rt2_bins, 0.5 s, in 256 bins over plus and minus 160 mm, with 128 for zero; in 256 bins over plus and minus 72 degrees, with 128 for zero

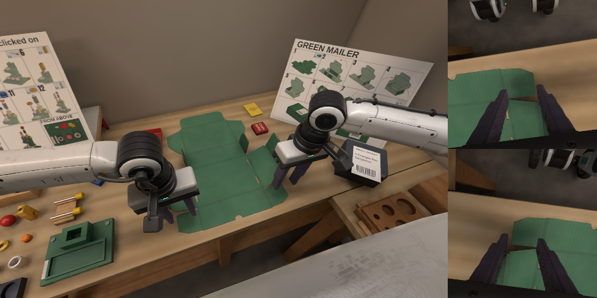R 359 -272 59, 0 7 -100, -2 100 7, 48. L 351 30 59, 0 -7 -100, -3 100 -7, 48. Base. Head -17 51. Camera 143 -22 551, 61 -18 -77, -29 -96 0

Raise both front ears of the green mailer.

0 128 129 94 128 128 128 159 128 129 94 128 128 128 159 128 128 128 128 128
